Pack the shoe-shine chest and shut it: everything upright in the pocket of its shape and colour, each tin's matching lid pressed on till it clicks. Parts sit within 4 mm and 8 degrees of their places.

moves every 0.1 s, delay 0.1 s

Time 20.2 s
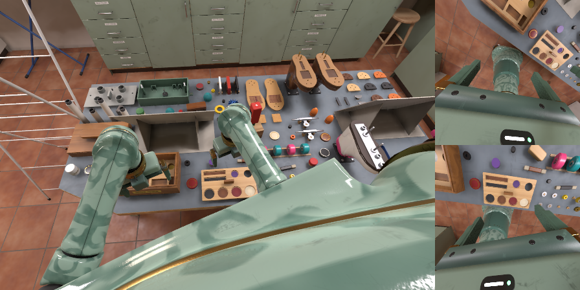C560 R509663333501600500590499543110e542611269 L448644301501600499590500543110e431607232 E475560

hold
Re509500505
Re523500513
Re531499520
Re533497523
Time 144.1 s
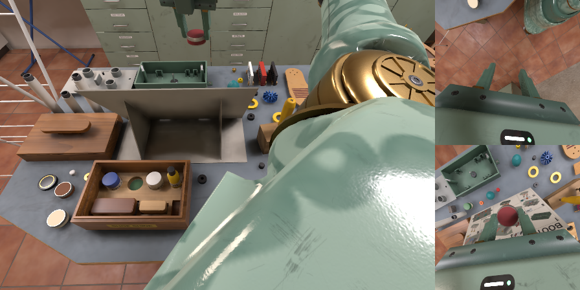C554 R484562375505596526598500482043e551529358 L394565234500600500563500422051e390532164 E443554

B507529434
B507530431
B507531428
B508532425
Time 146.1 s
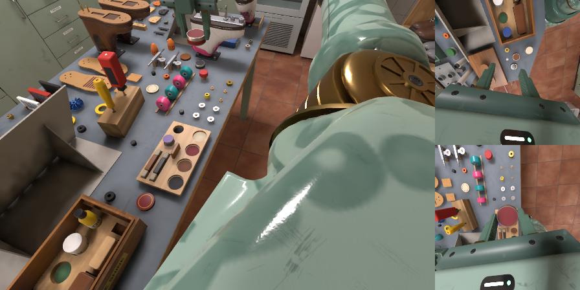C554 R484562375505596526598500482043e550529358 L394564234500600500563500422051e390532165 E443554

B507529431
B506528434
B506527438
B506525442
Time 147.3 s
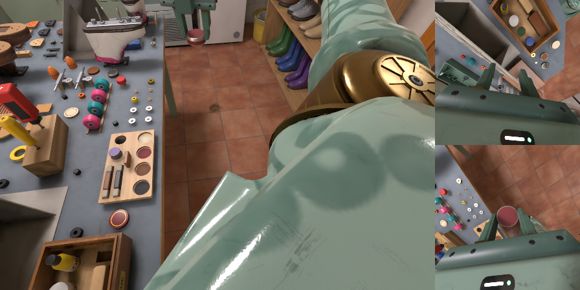C554 R484562375505596526598500482043e550529358 L394564234500600500563500422051e390532165 E443554

B501505487
B500503492
hold
hold
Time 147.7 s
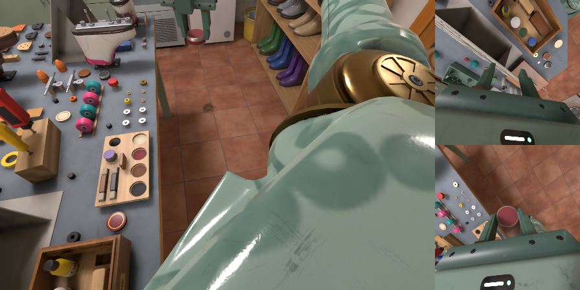C554 R484562375505596526598500482043e550529358 L394564234500600500563500422051e390532165 E443554

hold
hold
hold
hold
E509500
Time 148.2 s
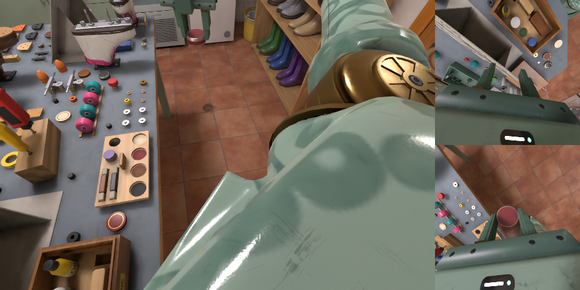C554 R484562375505596526598500482043e550529358 L394564234500600500563500422051e390532165 E443554

E529501
E558502
E590503
E618504
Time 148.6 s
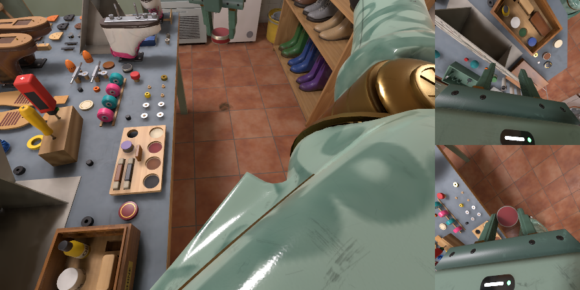C555 R513562375510596525593500462043e575529345 L397564255500600500546500411051e378532188 E454555

E640505
E655505
E660505
E657505
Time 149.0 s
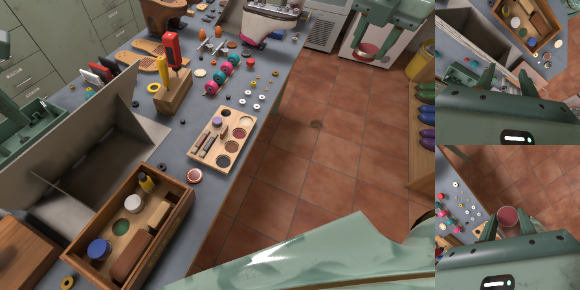C556 R596561338523596514552500414043e627529277 L431564311500600500484500401051e376531268 E491556

E646505
E626504
E599503
E567502
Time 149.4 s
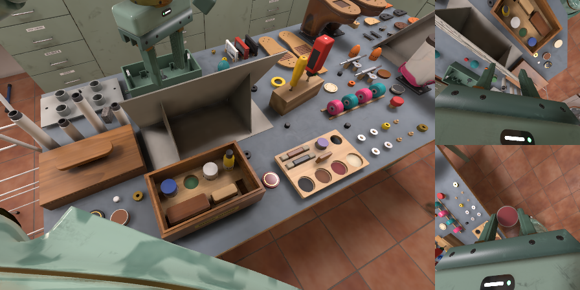C557 R638561267527596499496500400043e631529199 L486564335500600500433500426051e416531329 E524557

hold
hold
hold
hold
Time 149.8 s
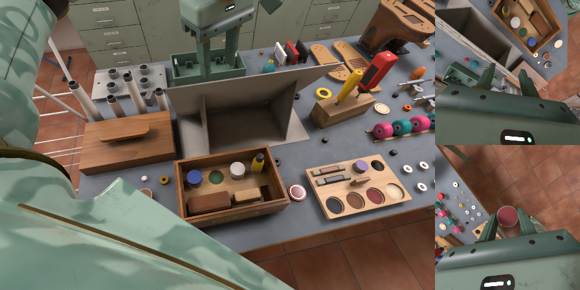C557 R641561249526596496484500401043e626528183 L499564336500600500424500435051e429531339 E531557

hold
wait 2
R497504503500499500500 L495502504500502500500
R494509508500497500500 L489505509500504500497e487500497
R488517515500494500500 L480509517500508500500
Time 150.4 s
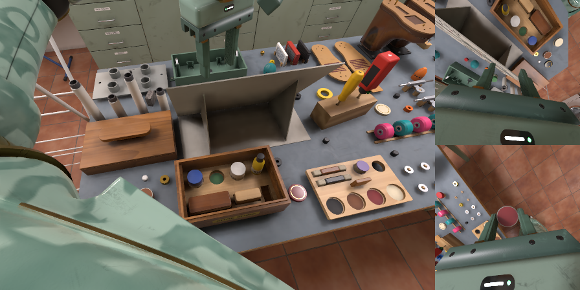C557 R640563251526596496486500401043e626529184 L497565338500600500422500438049e426531339 E532557

R484524521500492501500 L471512524500511500497
R481531526500491501500 L465515530500514500500
R479534530501490500500 L463516533500515500500
R477535530501489500500 L463516533500515500500
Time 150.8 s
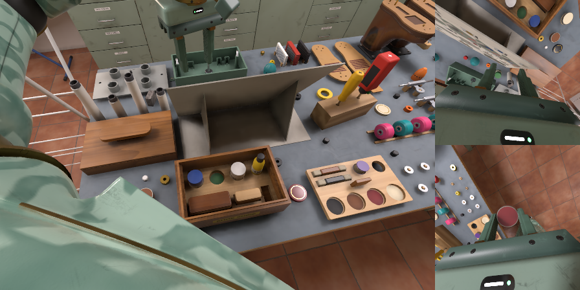C557 R632576262526596499499500400043e627533191 L483571350500600499411500454046e414538334 E532557

R477535530501489501500 L462516533500515500497
R478535530501489501500 L462516533501516500500
R478535530501489500500 L462516534501516500500
R478535530500489500500 L463516534500515500500
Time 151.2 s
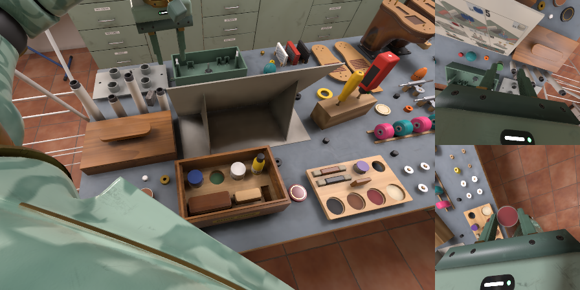C557 R623592275525597504515500401043e628539203 L466579365500600500403500476043e405544329 E532557

R478535530500489500500 L463517534500515500497e491514492
R478534530501489499500 L463517533501515500500e495516494
R478535530501489499500 L464518533501515500500e497513495
R479535530501489500500 L467522531501514500500
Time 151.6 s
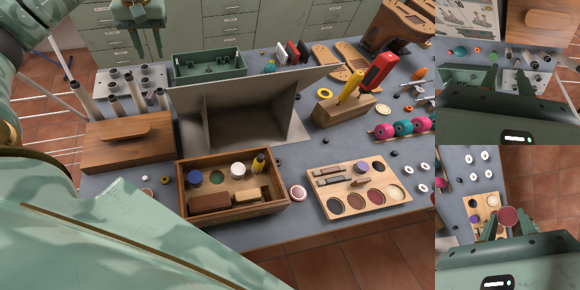C557 R613607288525596508531499405043e625548217 L449587379500600499400500498040e403549326 E532557

R480535529501490500500 L471528528501513500500
R484537522501492499500 L476534523501511500500
R489537515501495499500 L482539518501508500497
R495530507501497500500 L489542512501505500497
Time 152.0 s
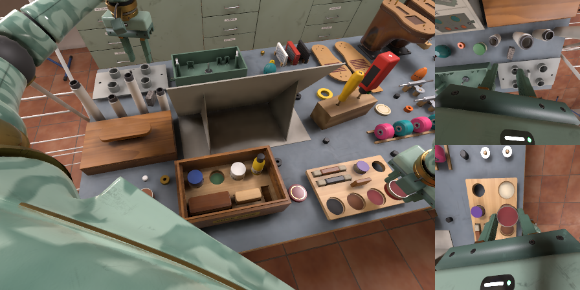C557 R606624298525596511542500409043e620558226 L437602389500600499401500514037e405556325 E532557

R499521502 L495544507501503500500
R500511500 L499543503501502500500
L501542501
L502533500
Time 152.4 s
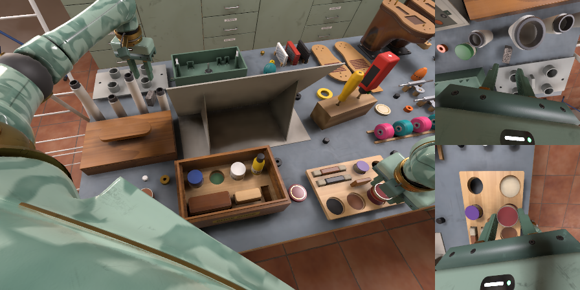C557 R606630298524596512544500410043e618562226 L435621391500600499402500517037e408564324 E532557

L501523500
L501512500
hold
hold
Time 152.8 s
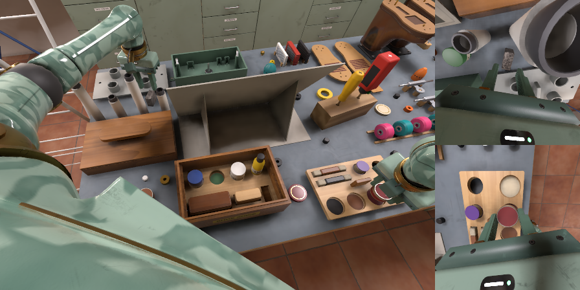C557 R606629298524596512544500410043e619561226 L436627391500600500401500517037e410567324 E532557

hold
hold
hold
R500500499
L500499499
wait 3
R500500500
R500502499
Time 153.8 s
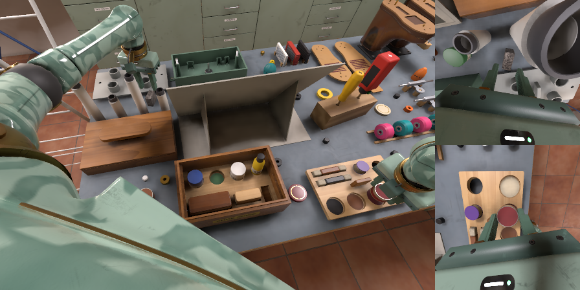C557 R606630298524596512543500410043e619562226 L436627391500600500401500517037e409567324 E532557

R499503498
R500504497
R500504498
R500505499
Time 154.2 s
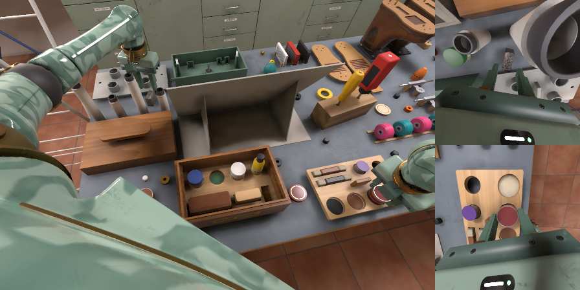C557 R606632298524596512543500410043e618562226 L436627391500600500401500517037e409567324 E532557

R499505500
R499505500
R500505500
R500504499
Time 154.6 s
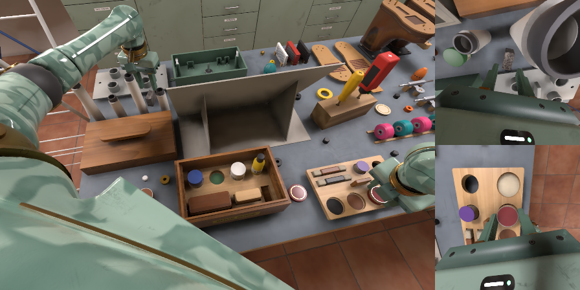C557 R606634298524596512543500410043e618564226 L436627391500600500401500517037e409567324 E532557

R500502499
hold
hold
L500503500501499500500
L501508501
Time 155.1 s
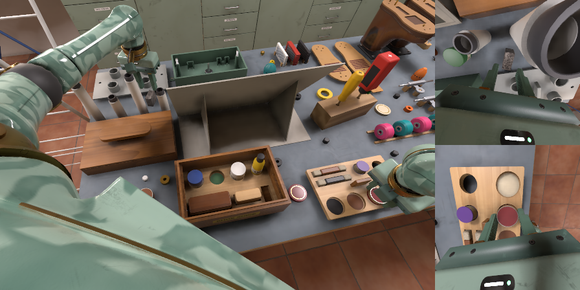C557 R606635298524596512544500410043e618564226 L436627391500600500401500517037e409567323 E532557

L501514501
L500518500
L500516499
L500510499
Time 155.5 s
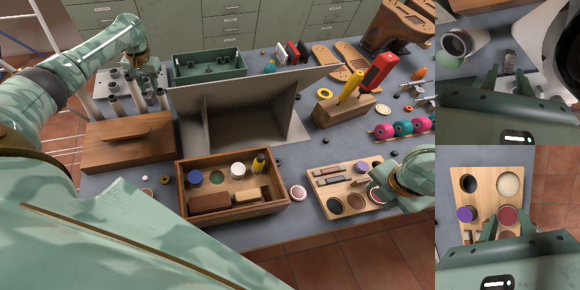C557 R606635298524596512543500410043e618564226 L436634391500600500401500516037e412570323 E532557

L500505500
hold
hold
L499499500500500500479
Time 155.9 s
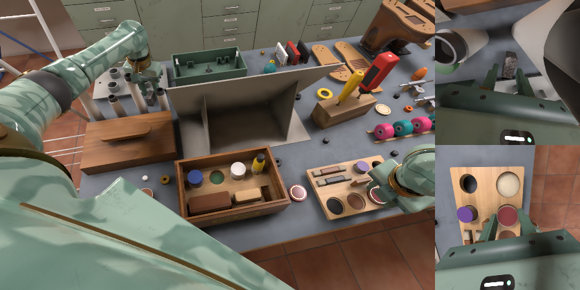C557 R606635298524596512543500410043e618564226 L436636391500600500401500516037e412570323 E532557

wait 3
L500499499500500500494
hold
hold
R500500500500500500510 L500499500
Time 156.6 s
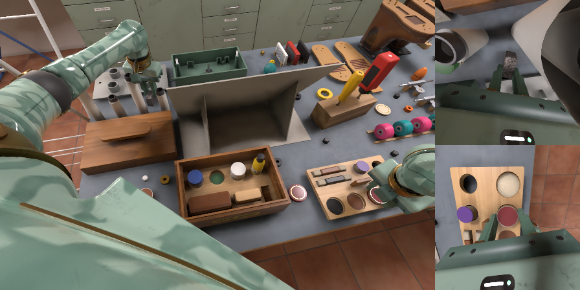C557 R606635298524596512543500410043e618564226 L436636391500600500401500516021e412570323 E532557

R500500500500500500506
R499499499 L500498500
R498493498 L500493500
R497486498 L500486499
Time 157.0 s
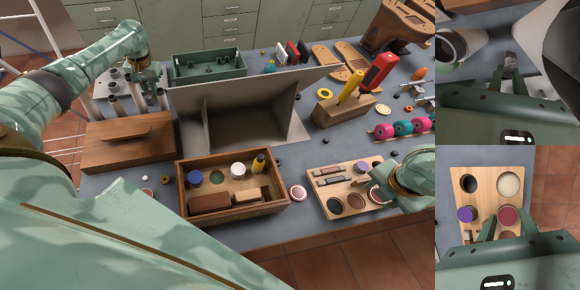C557 R605634297524596512543500410049e618564226 L436636391500600500401500516021e412570323 E532557

R494477497 L500474499
R493472496 L500463500
R495476496499498499500 L499457500
R497485496498494499500 L500456500
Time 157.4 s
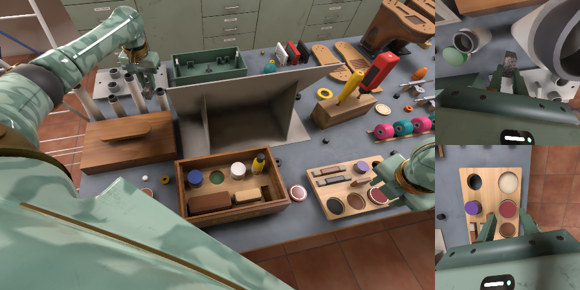C557 R603624296524596512544500410049e620559225 L436623392500600501401500516021e408564324 E532557

R499490497496489500500 L501456499
R500492497495485500500 L503455497499499500500
R501494496495483500500 L507456493500498500500
R501495496495482500500 L512457488500498500500
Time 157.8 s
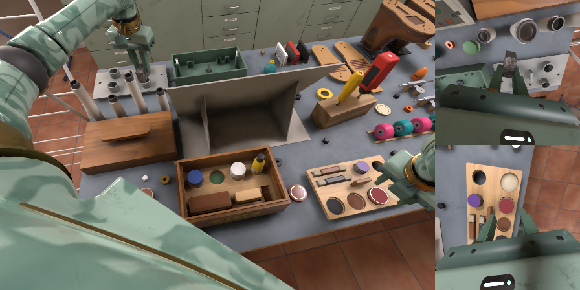C557 R603620295523597511560495420049e621557224 L437603391500600501401500515021e405557326 E532557

R501496496495482499500 L519459481499497500500
R502497496496482499503 L525461476499496500500
R502498496496482500500 L528464473499495500500
R501498496495482500500 L529466472499495500500
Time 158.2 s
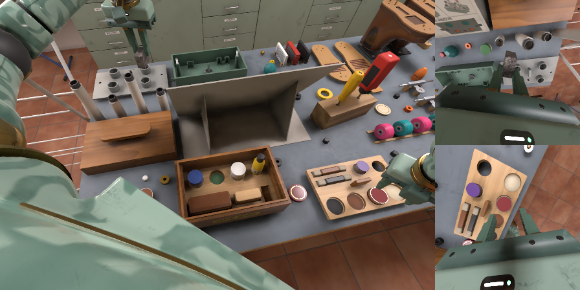C557 R603619293521597510579489440052e622556223 L446585383500600501401500510021e403549327 E532557

R501498496495482500500 L530468471499496499500
R502497496496482500500 L533471469499496499500
R502498496496482500500 L534475467499495500500e507479507
R502498496496481500500 L536479465499495500500e510476508
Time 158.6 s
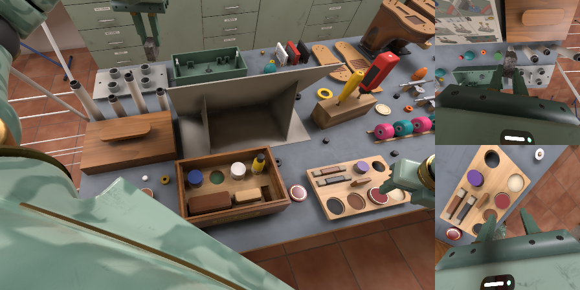C557 R604618292518598509592486465052e623555221 L460572371500600501400500504021e405540329 E532557

R502498496496481500500 L537483464499496499500e513480508
R502498497496482500500 L538486464499496499500
R502498496497482500500 L538490464499496500500
R502498496497482500500 L539492463499496500500
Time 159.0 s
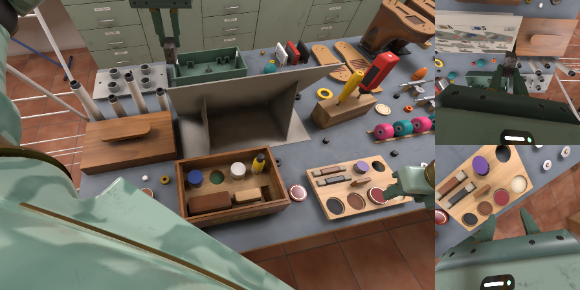C557 R605617291516598508599485493052e623555219 L476565356500600501400500497021e412533333 E532557

R502498496496482500500 L539494463499496499500
R502498497496482500503 L538496463500496499500
R501498497497481500500 L538498462500496500500
R501498496497481501500 L537500461499497500500
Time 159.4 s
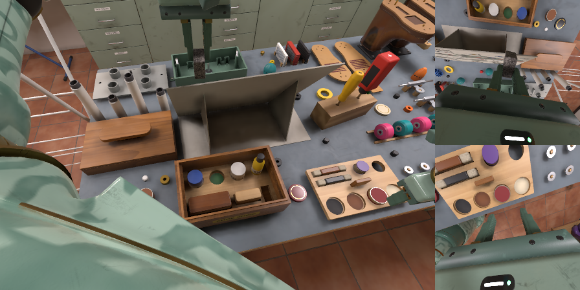C557 R606617289514599506597485521055e623555218 L493562340500600501400500491021e425528338 E532557

R502498496497482501500 L537503461499497499500
R502498496497482500500 L536506461500496499500
R501498496497481500500 L535509461500497500500e543500504
R502498496498481501500 L535511461500497500500e544503502
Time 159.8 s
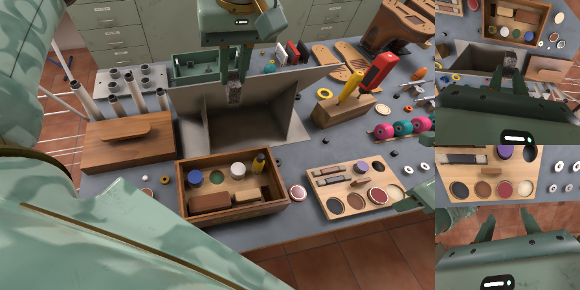C557 R607616287511599505587488548055e624555216 L509564323500600501401500486021e443526340 E532557

R502498497498482501500 L534512461499497499500
R502497496498482500500 L534512461500497499500
R501498496498481500500 L534514462500497499500
R502498496498481501503 L534515462500497499500
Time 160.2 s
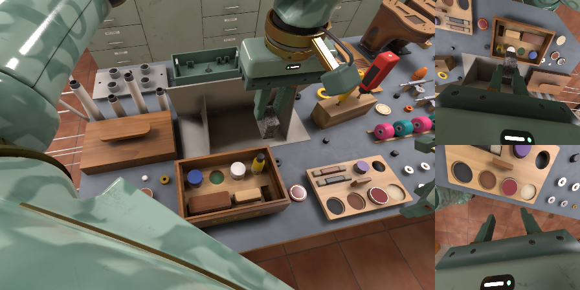C557 R608615286509599505570490571055e624554214 L524569306499600501402500482021e463526339 E532557

R502498497497482501500 L534519464500497499500e545512487
R501498497498482501500 L534524467500498499500e543519485
R501498497498481501500 L533530473499498499500
R502498496498481501500 L532536479499498499500
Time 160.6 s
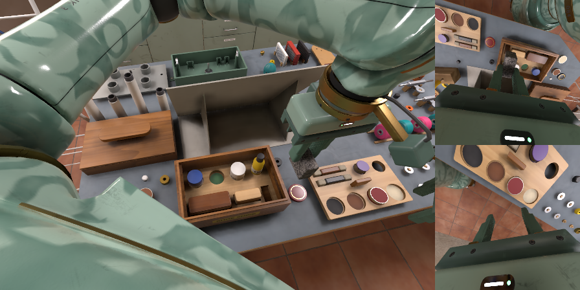C557 R608614285506600504547494588058e624554213 L539579291499600500402499478021e481532332 E532557

R502498496498482501500 L528542488500499499500
R501498496499482501500 L524546495
R501498496499481501500 L521549501
R501498496499481501500 L518550503e505544486
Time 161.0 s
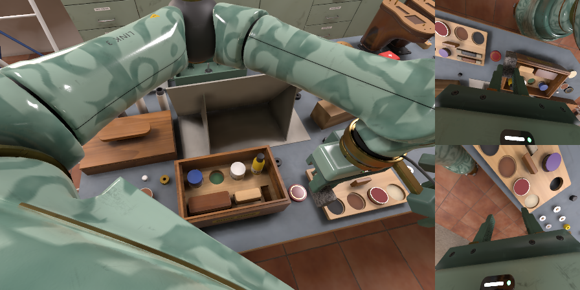C557 R609614283504600503520497598058e625554212 L550597287499600500403499476021e490547326 E532557

R502498497499481501500 L513549504
R502497497499482502500 L509549503
R501498497499483502500 L506547502
R501498497499484501503 L503544501500500499500
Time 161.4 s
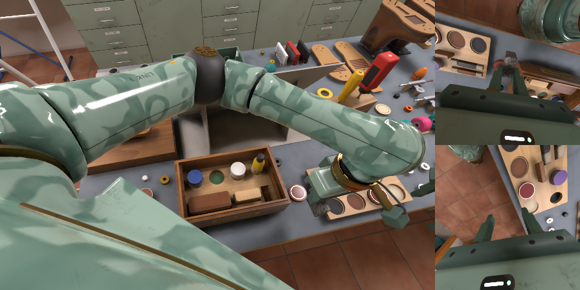C557 R610613282501600502492499600058e625554210 L556619288499600500403499476021e490563320 E532557

R501498497499489500500 L500534500
R501499498499493500500 L499524500
L499513501
hold
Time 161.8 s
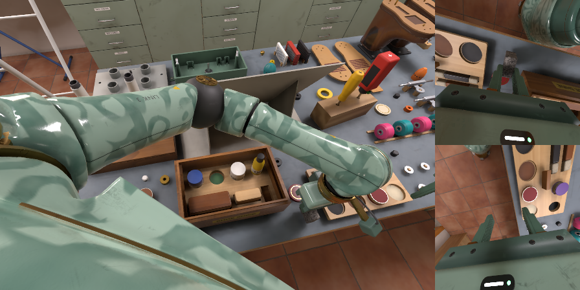C557 R611613281500600500477500597061e625554210 L556632288500600500403500476021e489570317 E532557

hold
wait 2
L500500500
L500502499
L500503499
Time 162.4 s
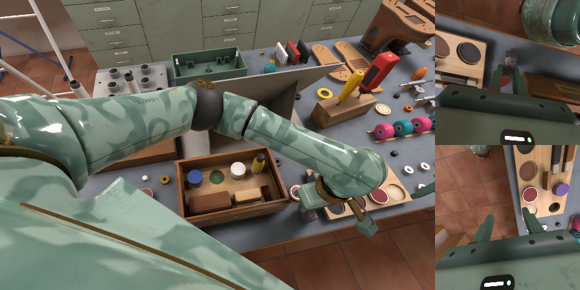C557 R611613281500600500477500597061e625554210 L556633289500600500403500476021e489570317 E532557

L499504500
L499504500
L500505500
L500505499
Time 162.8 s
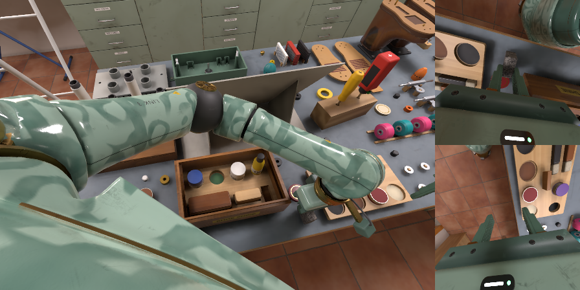C557 R611613281500600500477500597061e625554210 L556635288500600500403500476021e489571316 E532557

L500499500
hold
L500500500
hold
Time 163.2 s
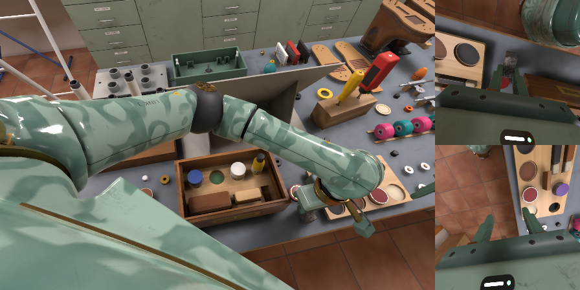C557 R610613281500600500477500597061e625554210 L556635289500600500403500476021e489571316 E532557

hold
hold
L500500500500500500515
hold
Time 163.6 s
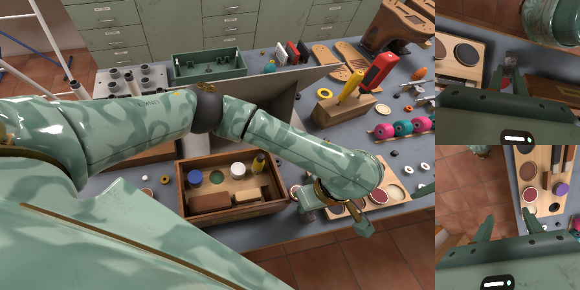C557 R611613281500600500477500597061e625554210 L556635288500600500403500476024e489571316 E532557

L500499499
L500494499
L500487500
L499475500
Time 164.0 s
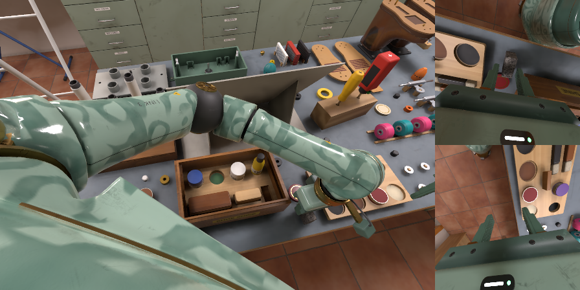C557 R611613281500600500477500597061e625554210 L556633288500600500403500476036e489570317 E532557

L499465500
L499458501
L498455502
R495500500 L495455505
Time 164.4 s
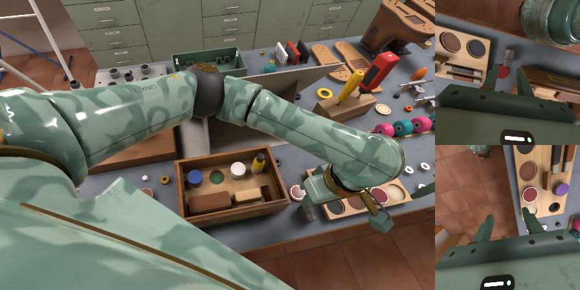C557 R611613281500600500477500597061e625554210 L556617289501600500403501476036e490559322 E532557

R488501501 L492455509500501501500
R476504502 L486457514
R464506503 L481459519500502500503e482473518
R455508505 L476463525500503500500e475478519
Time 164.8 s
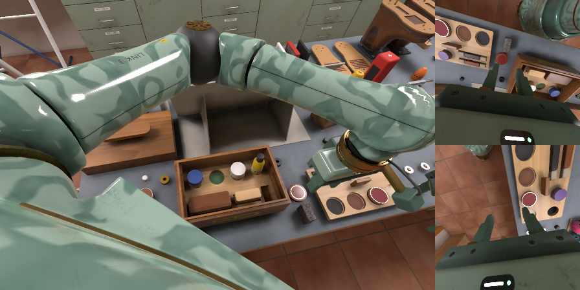C557 R603614282500600500477500597061e624556214 L551598293501600500403501477036e485546329 E532557

R451508505 L473467530499503501504
R449508505 L470471533499503501500
R449508505 L468474534500503501500
R449509505 L467476535500503501500
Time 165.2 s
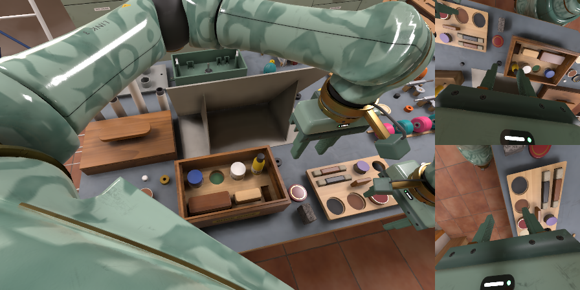C557 R582618284500600500477500597061e620560224 L539584306501600500402501482041e470537337 E532557

R449509504500499500500 L467477536500504501503
R455509504 L466478536500504501500e461492508
R463510503 L465480537500503500500e459494506
R477512502 L465484537499503500500e459496504
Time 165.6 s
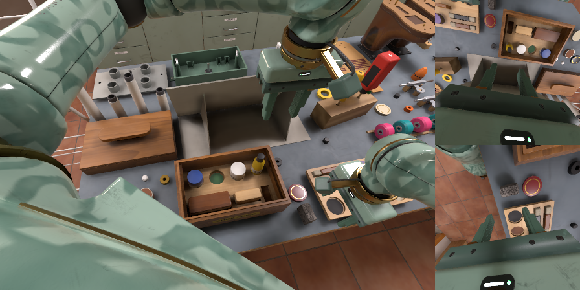C557 R561622285501600500476500597061e612565236 L525575322501600500401501487044e453533341 E532557

R489515501 L465486538499504501504
R497511500 L466488539500504501500
R499504499 L465492539501503501500
R500500500 L464495539500503500500
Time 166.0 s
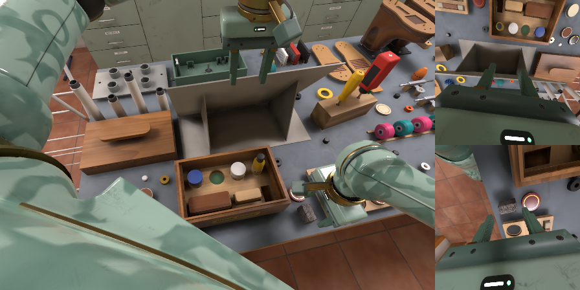C557 R557627286500600500476500597061e610568237 L509569339500600500400500493048e436532340 E532557

R500500500 L464499540500503500504
L464502540500504500500
L464505538501504501500
L465508538501503501500
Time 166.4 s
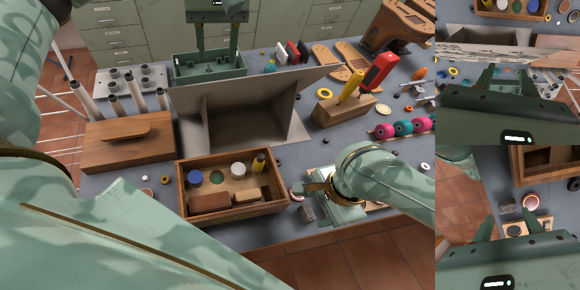C557 R557627286500600500476500597061e610568237 L493569356501600499400501498052e424535338 E532557

L465511539500503500503
L465513539500503500500e487515495
L467514537501503500500e490516495
L470519534501503500500e494517496
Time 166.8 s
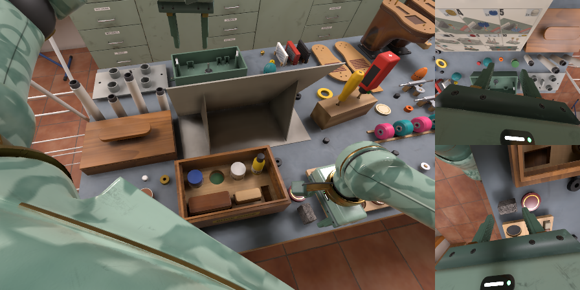C557 R557627286500600500476500597061e610568237 L478574373500600499400500503055e418541335 E532557

L473526531501503500500
L478534525
L484539519501502500503
L490543511
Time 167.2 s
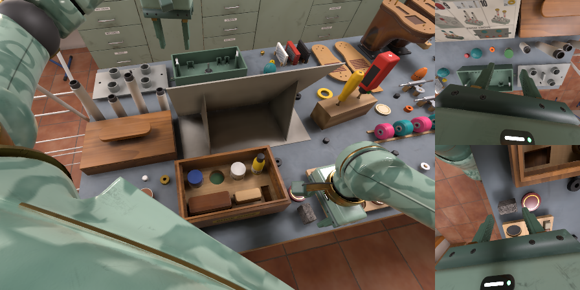C557 R557627286500600500476500597061e610568237 L466587385500600499400500507055e417549334 E532557

L496545505
L500545502
L501544501
L501543500
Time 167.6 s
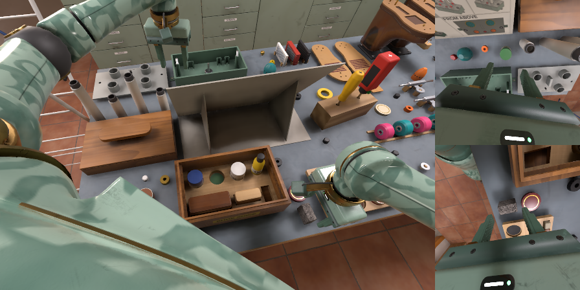C557 R557627286500600500476500597061e610568237 L464607388500600499400500508058e418559332 E532557

L500542499
L501534499
L500525500
L500514500
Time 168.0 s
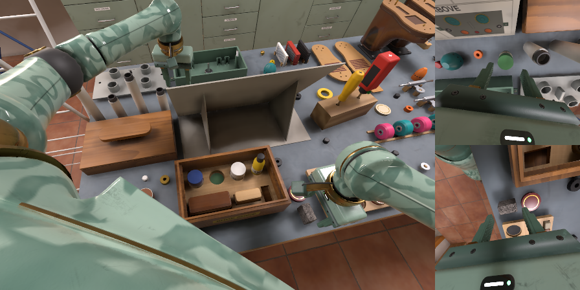C557 R557627286500600500476500597061e610568237 L464623388500600499400500507058e420565330 E532557

hold
L500500499
hold
hold
